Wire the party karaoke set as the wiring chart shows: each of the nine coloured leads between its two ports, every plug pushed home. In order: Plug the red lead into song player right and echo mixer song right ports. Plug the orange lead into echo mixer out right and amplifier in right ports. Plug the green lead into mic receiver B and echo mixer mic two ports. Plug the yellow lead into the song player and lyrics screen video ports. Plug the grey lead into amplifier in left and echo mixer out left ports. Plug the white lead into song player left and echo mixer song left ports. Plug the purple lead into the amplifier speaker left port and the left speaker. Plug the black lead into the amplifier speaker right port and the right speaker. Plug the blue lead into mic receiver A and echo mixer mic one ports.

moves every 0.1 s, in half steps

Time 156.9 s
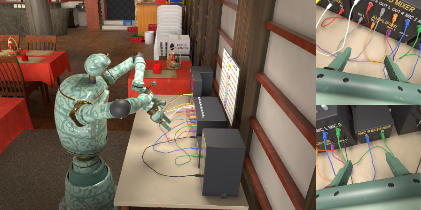C526 R518700601569572498498500400080e457641536 L505701667569572513518500402080e463636728

done
